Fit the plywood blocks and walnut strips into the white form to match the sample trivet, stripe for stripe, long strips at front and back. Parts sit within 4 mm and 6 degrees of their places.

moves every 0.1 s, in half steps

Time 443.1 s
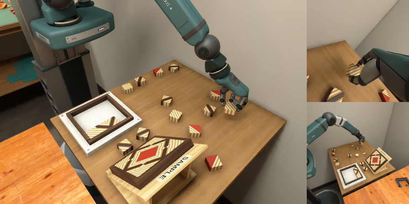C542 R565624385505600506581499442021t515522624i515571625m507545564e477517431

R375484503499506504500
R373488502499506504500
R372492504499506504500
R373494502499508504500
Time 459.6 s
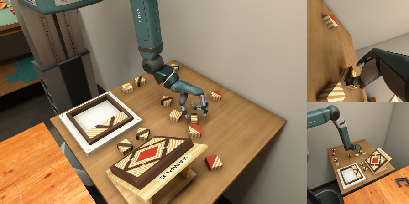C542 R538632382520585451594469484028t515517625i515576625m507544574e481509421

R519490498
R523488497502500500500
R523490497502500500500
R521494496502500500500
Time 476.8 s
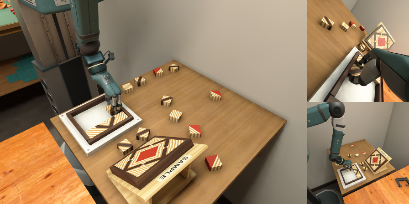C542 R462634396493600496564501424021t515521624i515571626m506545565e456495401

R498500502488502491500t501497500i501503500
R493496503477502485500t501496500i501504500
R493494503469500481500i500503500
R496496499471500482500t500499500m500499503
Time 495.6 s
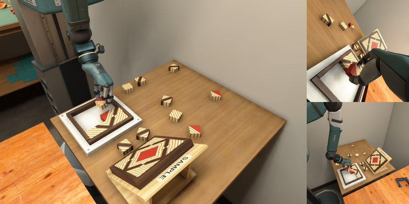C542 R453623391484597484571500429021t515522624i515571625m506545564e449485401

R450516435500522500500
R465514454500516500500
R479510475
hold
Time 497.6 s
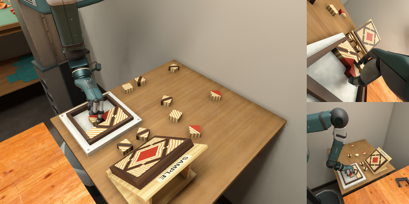C542 R447633384490595469563482424027t515518625i515575625m506545564e443503392

R506496489478500489500m500499506
R517498479488500491500m500500506
R519500477m500500506
R516500483t500501500
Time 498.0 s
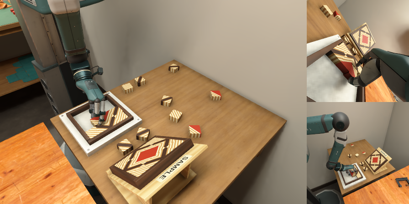C542 R450633380494592462561473426027t515517625i515575625m506544572e444508391

Rm500499502
R503500496
hold
hold
R497498504
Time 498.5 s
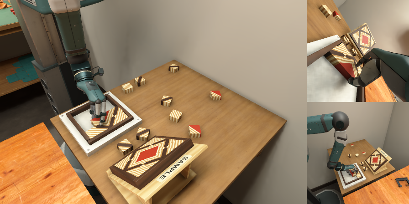C542 R451633379495592462562473426028t515516625i515575625m506543573e444507391

R494494507t500503500
R496480507
R504464501500498502500t500500499i500501500m500500501
R530462492498486508500t500499500
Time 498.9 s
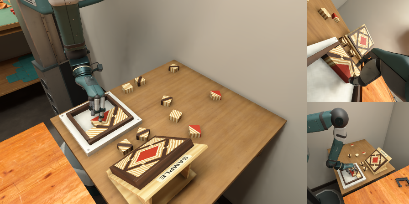C542 R451627380494592461563473427026t515518624i515576625m506543573e444503392

R559470484499474516500
R586484477497464522500
R601496474497460526500
R606504473496458528500
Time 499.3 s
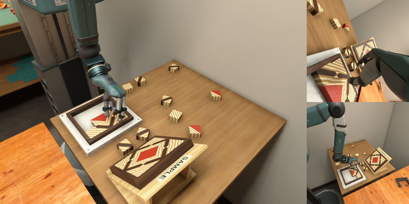C542 R469625374489590457583484447027t515517625i515576625m506543574e453494399

R603508474495460525500
R595512477496464522500
R581514482496470518500
R562514488497478514500
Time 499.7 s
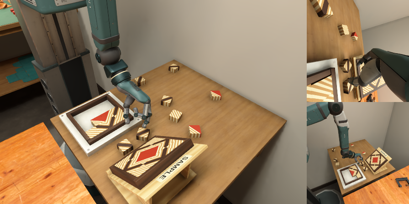C542 R487627369486586451595497469027t515517625i515576625m506543574e461493405

R542514492498484510500
R523508497
hold
hold
hold
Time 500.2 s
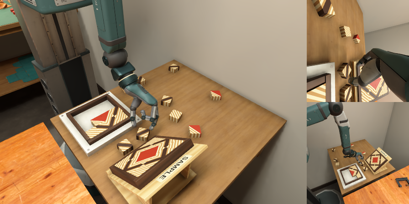C542 R491629368486585450597500474027t515517625i515576625m506543574e463494406

R500520500
R500536500
R500538500
R500530500
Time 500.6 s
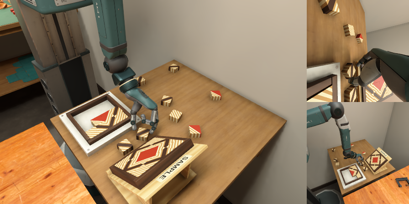C542 R491634368486585450596500474027t515517625i515576625m506543574e464500405

R500522502
R502512500
R502506500
R500502500
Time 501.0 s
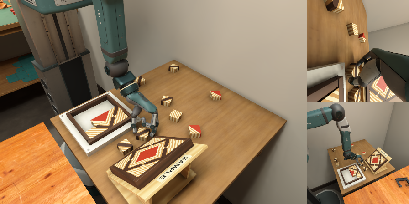C542 R491638368486585450597500474027t515517625i515576625m506543574e465503405

hold
Rt500506500i500495500
hold
Ri500495500
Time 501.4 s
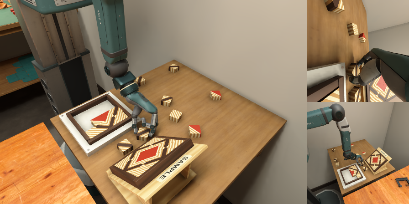C542 R491638368486585450597500474021t515522625i515573626m507543574e465503405

Rt500501500
Rt500503499i500495499
Rt501507499i501493499m500500497
hold
Rt501508499i501493499m500500497
Rt500507499m500500497
Rm500500497
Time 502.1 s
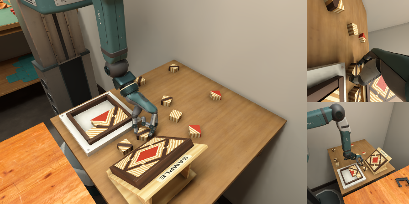C542 R491638368486585450597500474020t515523625i515571626m507543569e465503405

Rm500500497
hold
R500500498509508498500m500500497
R501500496518518493500
R499498496522522492500
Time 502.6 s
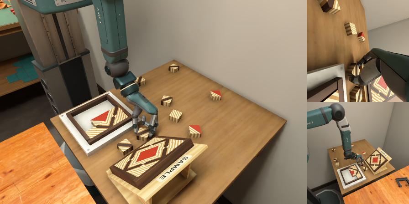C542 R491638368485589456595500468020t515523625i515571626m507543566e464502405

R499498496522524492500m500501499
R499498496520524490500
R499500496520526490500
R499500496519526490500
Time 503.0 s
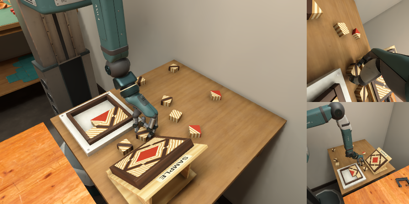C542 R491638368485595473588500452020t515523625i515571626m507544565e463500404

R499498496519526490500
R499500496517526489500
R499500496515526489500
R497500495515526489500
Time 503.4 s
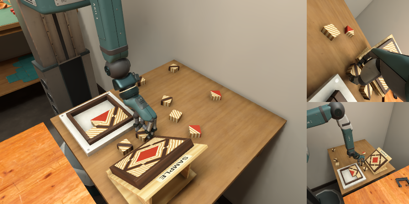C542 R491638368490599487577500436020t514523625i515571626m507544565e462499403

R496496497513524488500
R496478499508516491500
R489458502
R458446508497500504500
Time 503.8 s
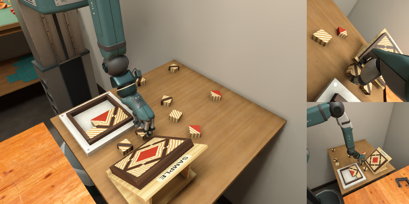C542 R490633368494600494568500427020t515523625i515571626m507544565e460494404

R423450515493498507500
R398462520490498508500
R385474521490500510500
R381484522489502512500
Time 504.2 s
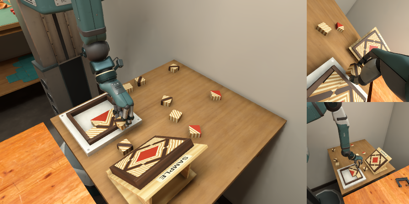C542 R471625372488599488569499427020t515523625i515571626m507544565e451485402

R381492522489502514500t502507499
R385500521489504514500
R398506518491506512500
R420510512494506509500
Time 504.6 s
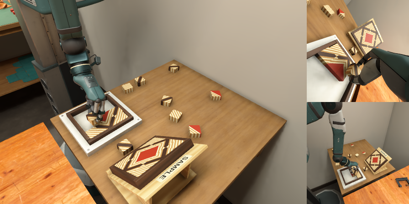C542 R447624376480596481567499426020t516522625i515571626m507544565e440485396

R443512509496504507500
R469508504
hold
hold
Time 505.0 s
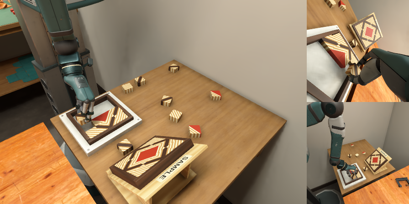C542 R440626377476595479565500424020t516522625i515571626m507544565e435487393

R498500500500500500500
R500502500
R500510500
R500516500498498502500
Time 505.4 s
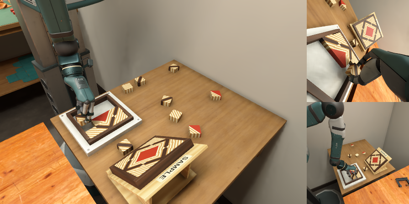C542 R440627377476595479566500424020t516522625i515571626m507544565e435488393

R500518500
R500516502
R504508503
R505504505502500498500t499507499
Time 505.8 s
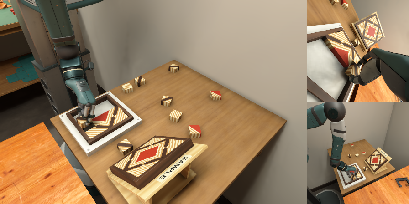C542 R440630377476595478566500425020t516522625i515571626m507544565e436492392

R505506505
R502512502
R500518498
R498520498t501505499i501495499
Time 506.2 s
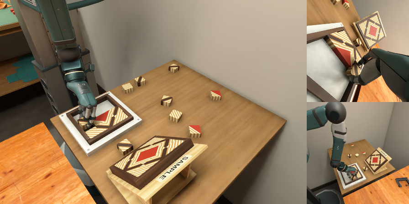C542 R440633378476595479566500425020t515523625i515571626m507544565e437494391

R498518500t500502500i500498500
R498512500496500499500t500499500i500501500
R500504502485500495500t500497500i500503500
R499496504473500490500t500495500i500505500
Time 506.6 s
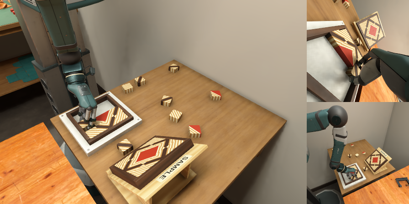C542 R440634378478594473566493425024t515520625i515574626m507544565e437499390

R497492505468502489500
R498492502470502488500i500502500m500499503
R506494491478502489500t500499500m500500506
R516498481488502491500i500499500m500499507
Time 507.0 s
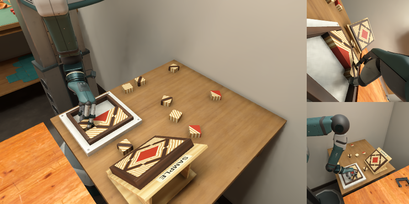C542 R440633377485589457564476427028t515517625i515577626m507544567e437509389

R519500479495500493500t500501500m500500506
R516500483
R508500489
R503500495
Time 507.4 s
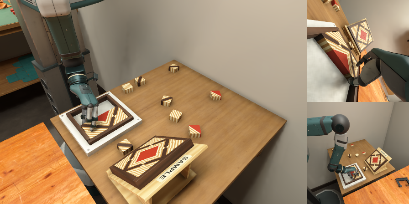C542 R444633373487588455563472427028t515516625i515576626m507544573e439509389

hold
Rt501502499
R500500500
R497498504
R494494507t500503500
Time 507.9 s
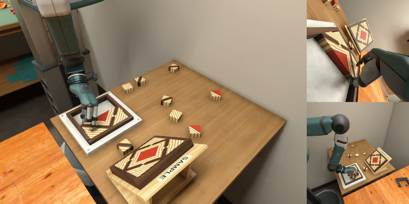C542 R443633373487588455563472427028t515517624i515576626m507544573e438509389

R500478510500498502500
R509464516500494502500t499500500i500501500
R532462541499484504500t500499500
R554470566498472508500m500500501
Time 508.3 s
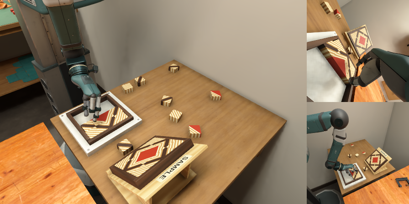C542 R446627378488588454567473431027t515518624i515576626m507544573e442503391

R570480584498462510500
R575486591498458510500
R577492593498456510500
R579496594496454509500
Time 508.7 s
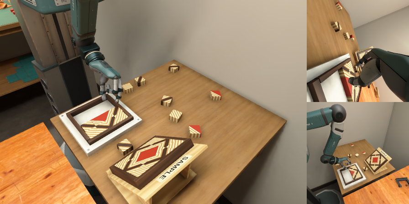C542 R463623398497586450588479458027t515518624i515577626m507544574e459502401

R581498594496452509500
R580498596496450509500
R580500596494450509500
R578502596494450507500
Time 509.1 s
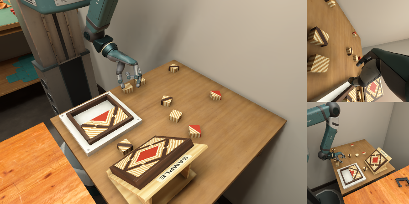C542 R480622418509584447598484492027t515518624i515577626m507544574e477502418

R578502596493450507500
R578504596493452507500
R578506596493454505500
R580506598493454505500
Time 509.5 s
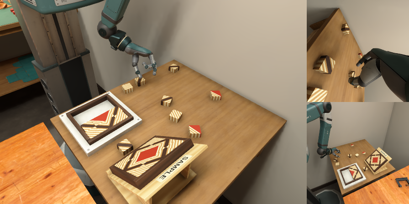C542 R496623437524582448596489527027t515518624i515577626m507544574e489500440

R578508598493456505500
R578508596493460505500
R578510596491462504500
R576512595491464504500
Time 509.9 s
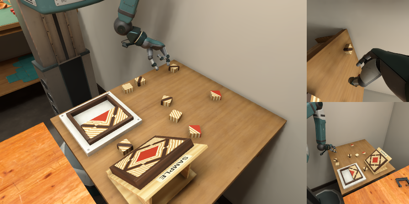C542 R513625457536579451584495554027t515518624i515577626m507544574e493497460

R570514588491468502500
R561514578494472501500
R547516561496480501500
R531514545498486502500
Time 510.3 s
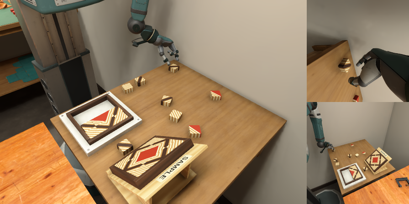C542 R525629471543577454573500568027t515518624i515577626m507544574e493497473

R517508526498492502500
hold
hold
hold
hold
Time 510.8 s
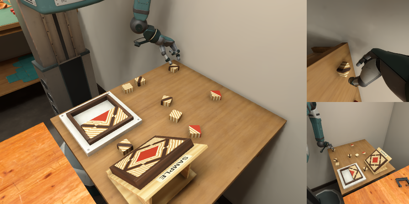C542 R527629473544577454571501570027t515518624i515577626m507544574e493498475

R498518500
R498536500
R500538500
R500530502
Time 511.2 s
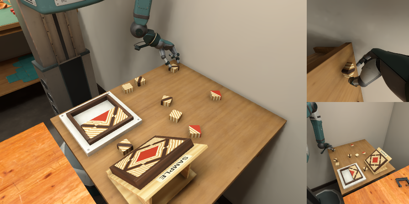C542 R527634473544577455571500570027t515518624i515577626m507544574e494504475

R500520502
R498512500
R500506500
hold
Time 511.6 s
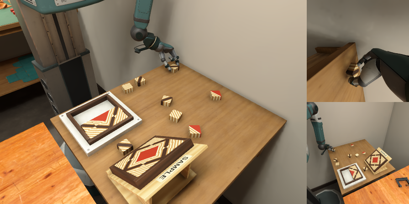C542 R527638473544577455571500570027t515518624i515577626m507544574e495507475

hold
Rt500505500i500494500
hold
Ri500494500
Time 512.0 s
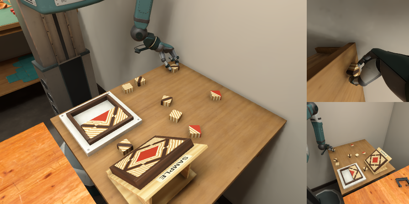C542 R527638473544577455571500570022t515521624i515572626m507544574e495507475

Rt500501500
Rt500503500i500495499m500500499
Rt500506499i501492498m500500497
hold
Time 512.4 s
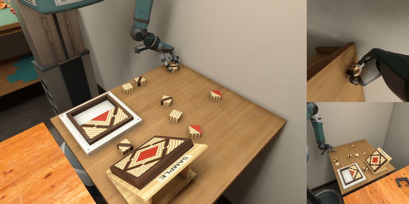C542 R527638473544577455571500570021t515521624i515570625m507544572e495507475

Rt501508499i501493499m500500497
Rt500508499m500500497
Rm500500497
Rm500500497
R500500500502502500500
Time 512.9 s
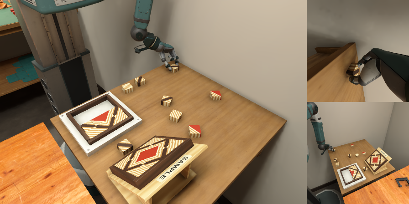C542 R527638473544577455571500570020t515521625i515570626m507544568e495507475

R502498498509510508500m500500497
R505498497517518516500
R505498497521522517500
R502498498521524517500
